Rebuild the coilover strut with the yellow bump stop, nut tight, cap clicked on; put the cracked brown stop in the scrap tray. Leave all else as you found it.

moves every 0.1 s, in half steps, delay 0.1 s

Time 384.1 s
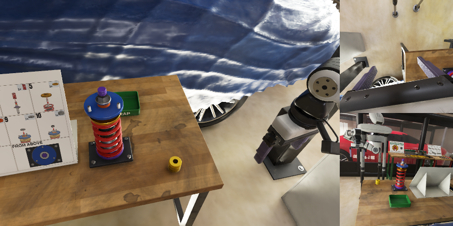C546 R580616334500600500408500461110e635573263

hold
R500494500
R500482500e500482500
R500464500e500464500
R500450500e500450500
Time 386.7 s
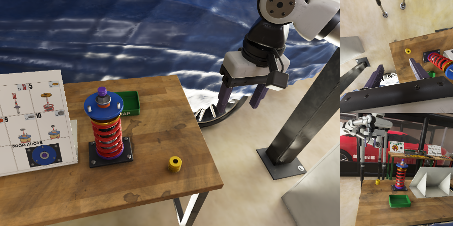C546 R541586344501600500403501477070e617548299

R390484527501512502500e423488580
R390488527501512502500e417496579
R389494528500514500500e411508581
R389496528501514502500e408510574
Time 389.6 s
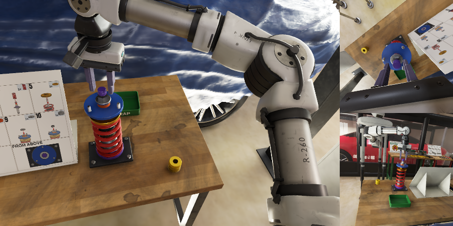C546 R468604365500600500400500509036e553556334

hold
R500500500
R500500500500500500477
hold
hold
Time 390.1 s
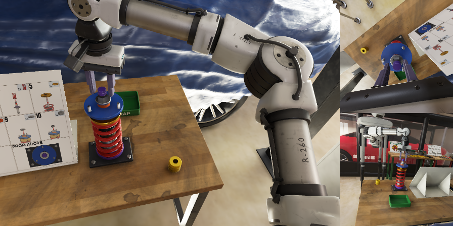C546 R468605365500600500400500509035e553556334

hold
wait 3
R502500499500500500491
hold
hold
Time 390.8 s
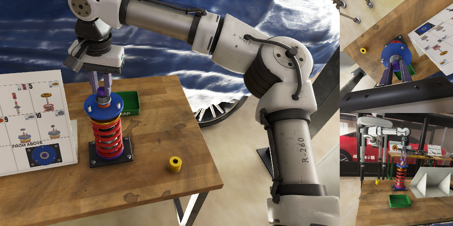C546 R467605365500600500400500509020e553556335

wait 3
R502486499
R500470497
R496452488500502500500
R487452472e486470488
R473470448500504497500e483478490
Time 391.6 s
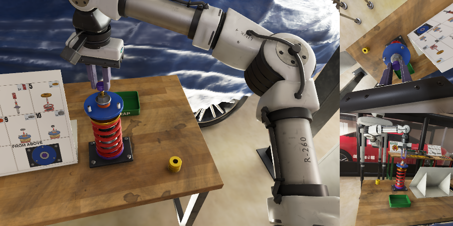C546 R466598362500600500401500510020e552553333

R461496424499506498500e481506502
R457528412500506500500e480524510
R458552414500506500500
R464574425500508500500
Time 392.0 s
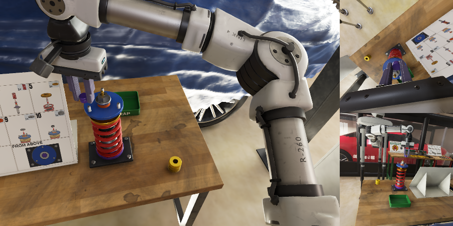C546 R459601347501600501401500514020e548555334

R468588437498508501500
R476600451498506501500e484536512
R481606462498506501500e486536511
R486610468498506501500
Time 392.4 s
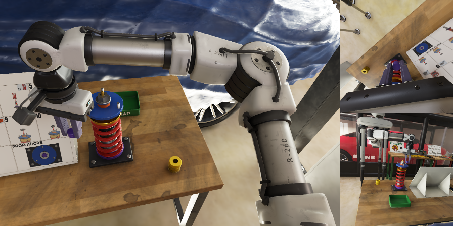C546 R453620336500600500402500519020e544562336

R489612476500508500500
R491612482500506500500
R492612486500506500500e484554509
R494614489498506501500e488550507
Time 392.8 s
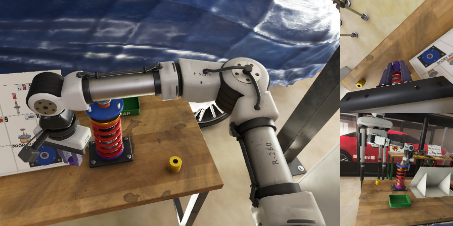C546 R451643332501600500403501523020e541573338

R497614492e486550505
R498606494501504502500
R498596497501504502500
R499574498
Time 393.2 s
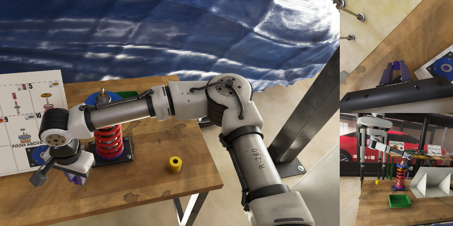C546 R451665330500600500404500526020e539583339

R500552500500502500500
R500532500
R500524500
Re496500501
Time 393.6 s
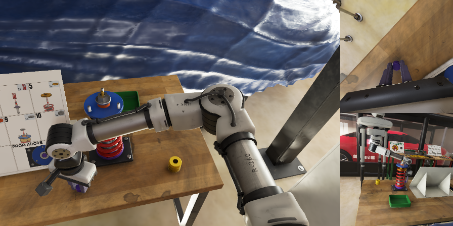C546 R451673331500600500404500527020e538588339

hold
R500500500
hold
hold
R500500500500500500518
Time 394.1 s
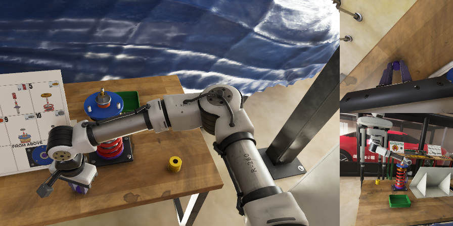C546 R451674330500600500404500527020e537588339

hold
hold
hold
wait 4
R500488500
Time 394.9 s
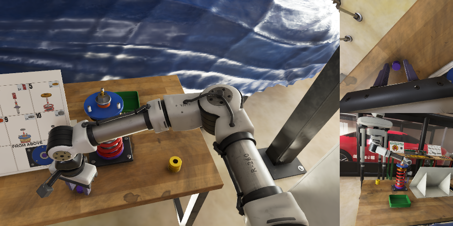C546 R451674330500600500404500527038e537588339

R500468500
R504440502500502500500
R511420504500506500500e520452500
R516404508500510500500e527444500
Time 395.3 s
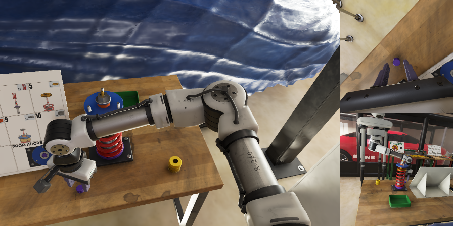C546 R452664331500600500404500529038e540582339

R521394512500514500500e530440497
R524388512500518500500e534440495
R528388514499520498500e534440492
R526388515499522498500e532440489
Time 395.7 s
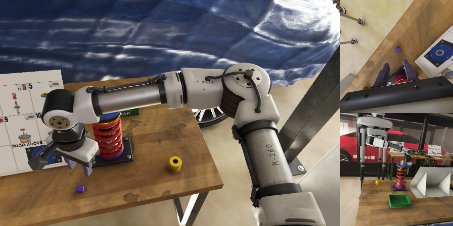C546 R456642333500600500408500540038e547570338

R526388518499522498500e530442487
R526390521500524500500e528444484
R527390522500526500500e526452485
R526392528502524499500e521474492
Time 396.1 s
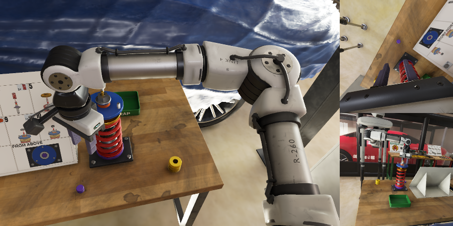C546 R461619337500600500416500554038e553559336

R526392535499522498500e517480492
R523404545499518498500
R520420557500516500500
R514448569502514499500
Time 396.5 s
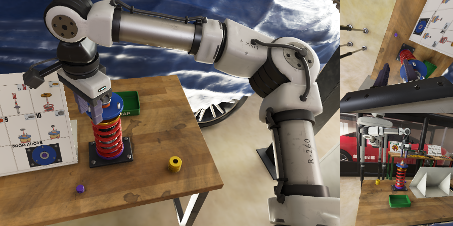C546 R466600345500600500424500565038e556555334

R508482581502514499500
R504514582500514500500e482510506
R502534576500512500500e486518508
R501542554
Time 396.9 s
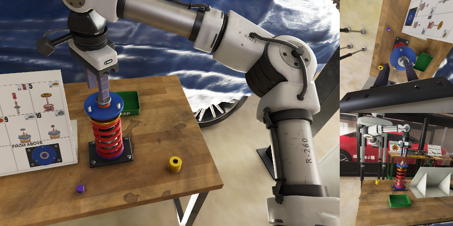C546 R467600361500600499431501572038e553556334

R500546527
R500544510
R500536500
R499524498500502500500
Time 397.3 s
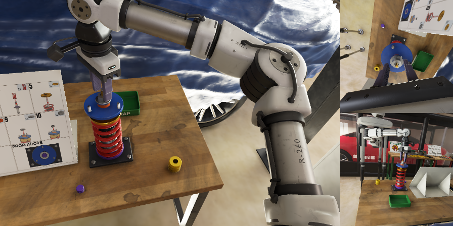C546 R467608365500600500431500572038e553561336

hold
R500502500
hold
R500500500500500500474
hold
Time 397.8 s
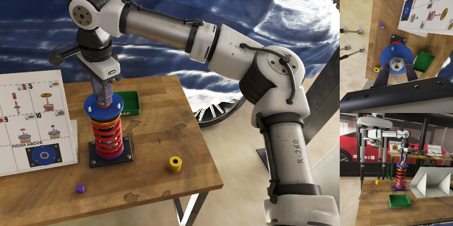C546 R467610365500600500432500573038e553562336

hold
hold
R502500499
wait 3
R502500499500454500500e503502500
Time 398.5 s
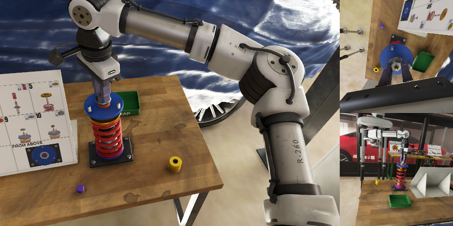C546 R467610365500600500432500573023e553562336

R502500499500406500500
R502500499500378500500e501516504
R502500499501378502500
R502500499501378502500e501516504
